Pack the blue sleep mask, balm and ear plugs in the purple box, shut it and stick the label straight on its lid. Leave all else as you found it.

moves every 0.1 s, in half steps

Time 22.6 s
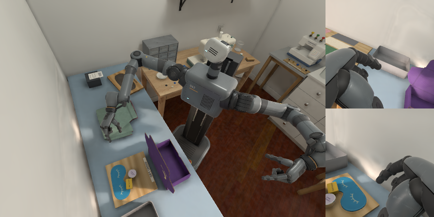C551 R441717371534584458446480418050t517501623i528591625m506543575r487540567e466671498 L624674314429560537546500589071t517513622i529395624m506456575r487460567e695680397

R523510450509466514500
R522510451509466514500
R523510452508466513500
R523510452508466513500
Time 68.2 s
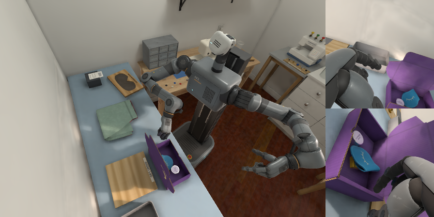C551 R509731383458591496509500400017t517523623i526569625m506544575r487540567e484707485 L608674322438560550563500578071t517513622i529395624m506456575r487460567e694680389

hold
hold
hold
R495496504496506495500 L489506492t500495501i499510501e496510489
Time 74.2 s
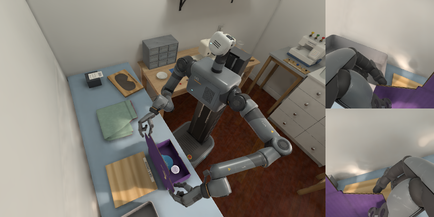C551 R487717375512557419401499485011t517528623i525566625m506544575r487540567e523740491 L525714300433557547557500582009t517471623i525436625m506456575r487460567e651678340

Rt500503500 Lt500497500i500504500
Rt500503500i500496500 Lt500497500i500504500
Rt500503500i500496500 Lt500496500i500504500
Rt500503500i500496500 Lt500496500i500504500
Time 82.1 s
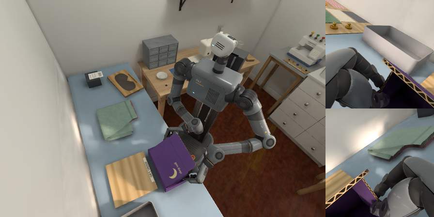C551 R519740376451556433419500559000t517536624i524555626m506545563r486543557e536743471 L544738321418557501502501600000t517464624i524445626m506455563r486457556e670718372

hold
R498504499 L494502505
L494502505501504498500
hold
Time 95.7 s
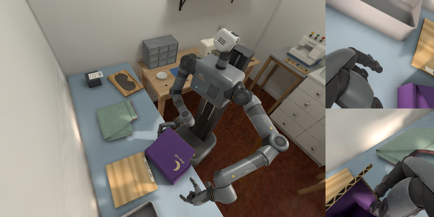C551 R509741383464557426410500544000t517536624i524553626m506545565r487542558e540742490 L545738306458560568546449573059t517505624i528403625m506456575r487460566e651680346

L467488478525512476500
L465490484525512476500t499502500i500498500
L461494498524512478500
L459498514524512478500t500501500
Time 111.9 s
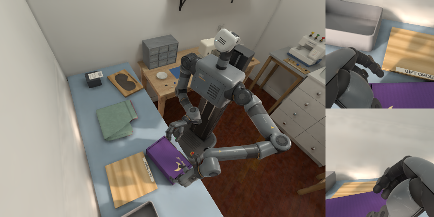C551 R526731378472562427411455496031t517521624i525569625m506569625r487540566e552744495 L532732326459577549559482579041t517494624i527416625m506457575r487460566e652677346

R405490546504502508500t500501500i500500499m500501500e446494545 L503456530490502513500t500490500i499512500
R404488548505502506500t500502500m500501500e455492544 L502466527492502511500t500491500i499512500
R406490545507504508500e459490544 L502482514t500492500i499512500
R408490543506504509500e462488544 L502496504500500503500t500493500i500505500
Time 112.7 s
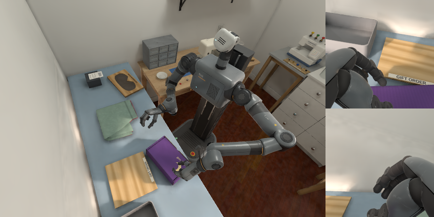C551 R483726399462564433417445495028t517525623i526569624m506569624r487540566e533738515 L532726330454576545560489579015t517478624i525436625m506457574r487459566e657674348

R410490550506502509500e469474544 Lt500499500
R412492554506504509500e472472547 Lt500494499i500503499m500500499r500500499
R413492560506504509500e477470548 Lt500498500i500499500m500499500r500501500
R415494564506504509500e481468548 Lt500498500i500501500r500500499
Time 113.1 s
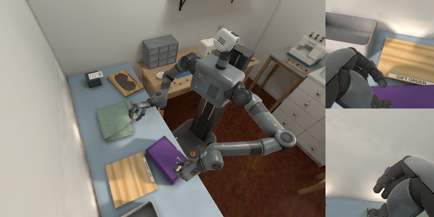C551 R464725411456564437421440494028t517525623i526569624m506569624r487540566e526732526 L532726330454576545560489579011t517474623i525437624m506456574r487460566e657674348

R418494566506504509500e486468549 Lt500495499i500504499m500500499r500500499
R421496568506504509500e491468548 Lt500499500i500498500m500500501r500500501
R425496574506504509500e497468548 Lt500499500r500500501
R427496578507504510500 Lm500500501
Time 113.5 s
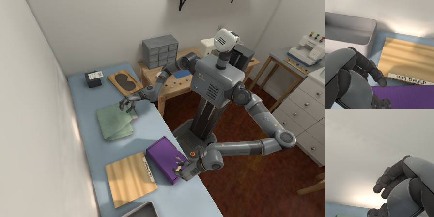C551 R448723425451563440424435493028t517525623i526569624m506569624r487540566e524724537 L532726330454576545560489579010t517472623i525436624m506456575r487460567e657674348

R433498580507504510500
R436498585506504509500e516476539
R441498588506504509500e520480537
R444500591507504510500e526490529
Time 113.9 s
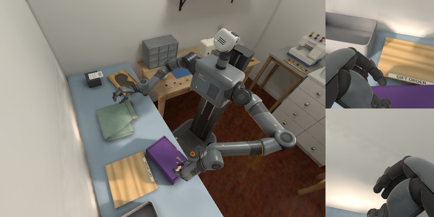C551 R434723444445563445429430491028t517525623i526569624m506569624r487540566e527719545 L532726330454576545560489579011t517473623i525435625m506456575r487460567e657674348

R449500592507504510500e533500520
R452500594507504510500e536508512
R456502595506504509500e539518502
R460502597506504509500e540526490
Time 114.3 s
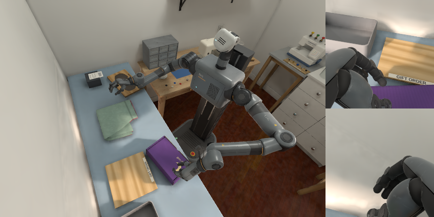C551 R422723468439561450435425489028t517525623i526569624m506569624r487540566e535720549 L532726330454576545560489579011t517473623i525435625m506456575r487460567e657674348

R464504598506502509500e537532480
R466506599506502509500
R466506599506504509500
R466502599507504510500
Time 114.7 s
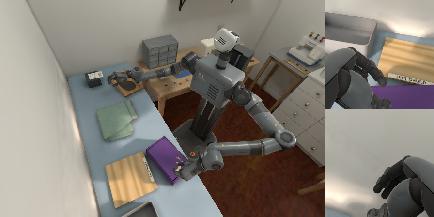C551 R414724490433558454440421487028t517525623i526569624m506569624r487540566e541727544 L532726330454576545560489579011t517473623i525435625m506456575r487460567e657674348

R466502599507504510500
R464504598506504509500e488514476
R463504600506504509500e478510479
R466504599506504509500e472500487
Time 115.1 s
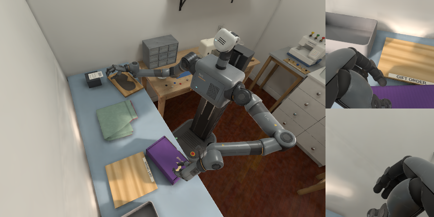C551 R406724513428555458446417484028t517525623i526569624m506569624r487540566e539730539 L532726330454576545560489579011t517473623i525435625m506456575r487460567e657674348

R466504599506504509500e468492493
R464504601507504508500e460486497
R466504599507504508500 L500500500
R465502596506504509500
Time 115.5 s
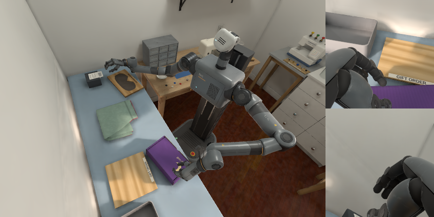C551 R399725532424553462451415482028t517525623i526569624m506569624r487540566e530727538 L532726330454576545560489579011t517473623i525435625m506456575r487460567e657674348

R472502581507502508500
R479502562505502506500
R488500536
hold
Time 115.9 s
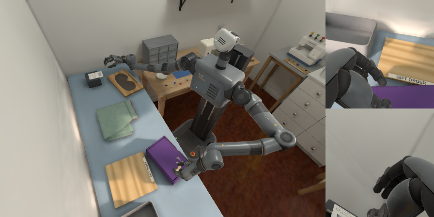C551 R394725546421550464455413480028t517525623i526569624m506569624r487540566e521721539 L532726330454576545560489579011t517473623i525435625m506456575r487460567e657674348

R500500500
hold
hold
hold
R494516495500502500500
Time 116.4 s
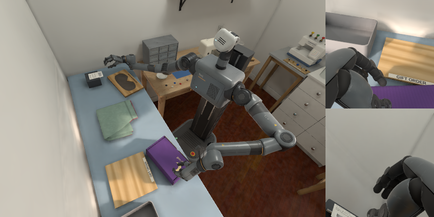C551 R394725547421550464455413480028t517525623i526569624m506569624r487540566e521721539 L532726330454576545560489579011t517473623i525435625m506456575r487460567e657674348

R487532490
R481548486501504498500
R478556483501506498500
R473554482
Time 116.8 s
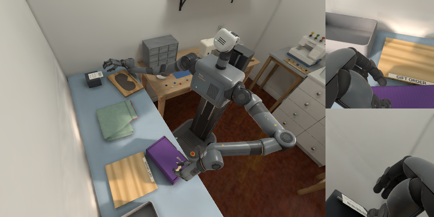C551 R390734544420550467454414481028t517525623i526569624m506569624r487540566e517722533 L532726330454576545560489579011t517473623i525435625m506456575r487460567e657674348

R470542480500504500500
R500502500500500500500
hold
hold
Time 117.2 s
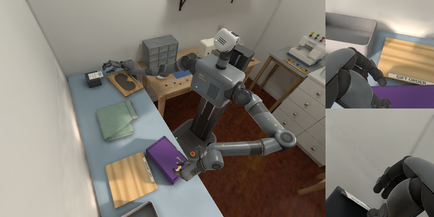C551 R389736543420550467454413481028t517525623i526569624m506569624r487540566e515722532 L532725330454576545560489579011t517473623i525435625m506456575r487460567e657674348

hold
hold
R496506499503500492500
R491510496508500483500
R483512490510500477500
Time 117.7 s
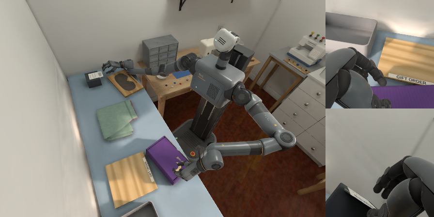C551 R388738543423556469449417479028t517525623i526569624m506569624r487540566e515721533 L532726330454576545560489579011t517473623i525435625m506456575r487460567e657674348

R478514486508498476500
R472512487506500485500
R469508484
R468506483501500498500
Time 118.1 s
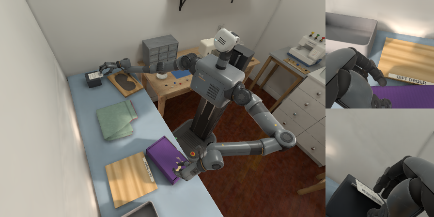C551 R383741540430565471440424475028t517525623i526569624m506569624r487540566e510716532 L532726330454576545560489579011t517473623i525435625m506456575r487460567e657674348

R471504486
R483502492
hold
R500500500
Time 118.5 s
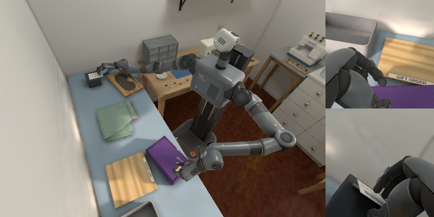C551 R379742538430566471439425475028t517525623i526569624m506569624r487540566e504712529 L532726330454576545560489579011t517473623i525435625m506456575r487460567e657674348

Rt500502500i500499500m500497500
Rt500505500i500497500m500495500
hold
Rt500504500i500497500m500495500
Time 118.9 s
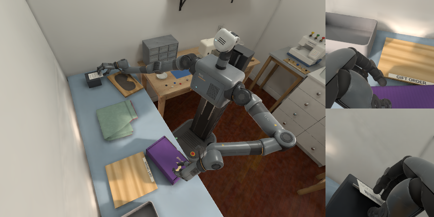C551 R379742538430566471439425475023t517527623i525567624m506566625r487540566e504712529 L532726330454576545560489579011t517473623i525435625m506456575r487460567e657674348

Rt500504500i500497500m500495500
Ri500497500m500495500
Rt500504500i500497500m500495500
Rt500504500i500497500m500495500
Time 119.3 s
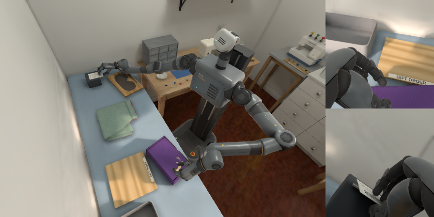C551 R379742538430566471439425475013t517532623i525563624m506560625r487540566e504712529 L532726330454576545560489579011t517473623i525435625m506456575r487460567e657674348

Rt500504500i500497501m500500499
Rt500504500i500497500m500500499
Rt500505500i500496500
Rt500503500i499494500
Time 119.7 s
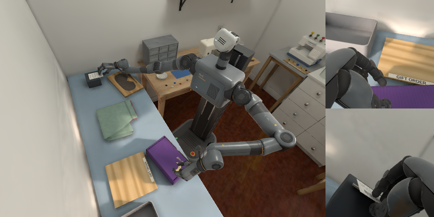C551 R379742538430566471439425475009t517535624i525560625m506560624r487540566e504712529 L532726330454576545560489579011t517473623i525435625m506456575r487460567e657674348

Rt499500500
Rt500504498i500499499m500499499
Rt501510497i500498498m500497499r500500498
Rt501515495i500496497m500495498r500500497
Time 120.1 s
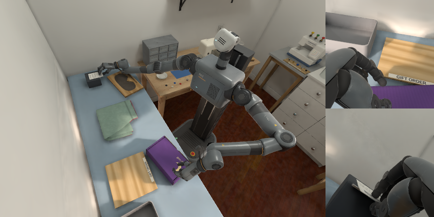C551 R379741538430566471439425475007t517536624i524558625m506560624r487540566e504712529 L532726330454576545560489579011t517473623i525435625m506456575r487460567e657674348

Rt501512496i500494498m500495498
Rt501507498m500493498r500500497
Ri499493497m500493497r500500497
hold
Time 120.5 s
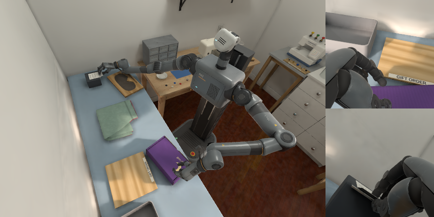C551 R379741538430565471440424475000t517542622i524558624m506559624r487540563e504712529 L532726330454576545560489579011t517473623i525435625m506456575r487460567e657674348

Ri500494498r500500497
R500504500
R504494501r500501497
R511482506
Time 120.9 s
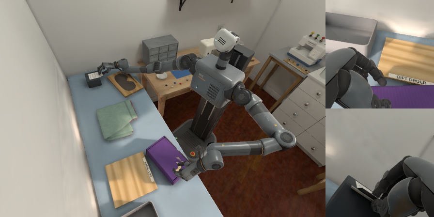C551 R379740538430566471439424475000t517542622i524557624m506557623r487540559e505712530 L532726330454576545560489579011t517473623i525435625m506456575r487460567e657674348

R522470511t502506498r500501498
R529456514t501507498r500501499
R531448518i500496499r500501499 L502498501
R529440514r500501499
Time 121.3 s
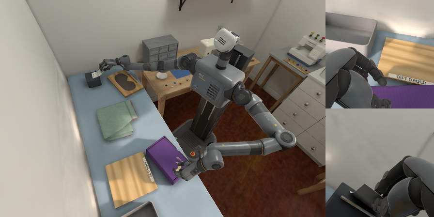C551 R384732541430566472439425475000t517542622i524556624m506555622r487542557e514715538 L532725330454576545560489579011t517473623i525435625m506456575r487460567e657674348

R526430509i500495498m500497499r500501499
R524422498i500494498
R532438467499498502500
R542464431499496504500e546516519
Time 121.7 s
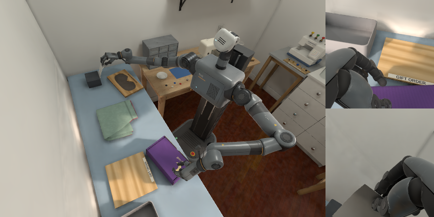C551 R390717539431566471439425474000t517542622i524555624m506556623r486543556e523712549 L532725330454576545560489579011t517473623i525435625m506456575r487460567e657674348

R545484414499494504500
R545492406499494504500
R545496404499494504500
R545498404499494504500
